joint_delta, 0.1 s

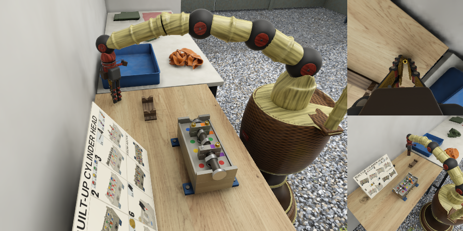R joints 19 62 10 38 0 70 -55, 820 -267 23, 0 0 -100, 59 -80 0, 12. Torso joints 165. Base. Camera 713 703 659, -16 -76 -63, -98 19 1

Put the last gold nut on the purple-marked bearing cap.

R500488504509501496495488
